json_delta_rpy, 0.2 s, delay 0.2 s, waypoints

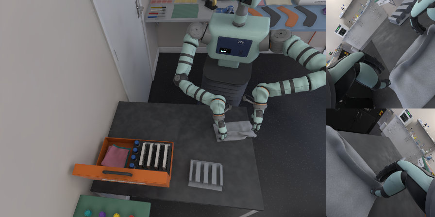R 548 42 21, 3 1 -100, 89 45 3, 26, tips 12 20 105, 18 58 106, 4 59 106. L 471 198 70, 2 1 -100, -97 -24 -2, 26, tips 12 -20 104, 17 -59 105, 3 -58 105. Base. Camera 1118 -35 1010, -54 -25 -80, -32 94 -8

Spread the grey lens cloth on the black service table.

{"right": {"position": {"x": 0.5, "y": 0.3, "z": -1.8}, "rotation": {"roll": 0.0, "pitch": 0.0, "yaw": -0.1}, "grip": 0.26, "thumb": {"thumb_x": 0.0, "thumb_y": 4.0, "thumb_z": 0.0}, "index": {"index_x": 0.0, "index_y": -4.0, "index_z": 0.0}, "middle": {"middle_x": 0.0, "middle_y": -4.0, "middle_z": 0.0}}, "left": {"position": {"x": 0.8, "y": 0.0, "z": -0.4}, "rotation": {"roll": 0.1, "pitch": -0.1, "yaw": -0.1}, "thumb": {"thumb_x": 0.5, "thumb_y": -0.6, "thumb_z": 0.3}, "index": {"index_x": 0.0, "index_y": -0.3, "index_z": 0.0}, "middle": {"middle_x": 0.0, "middle_y": -0.9, "middle_z": 0.2}}}
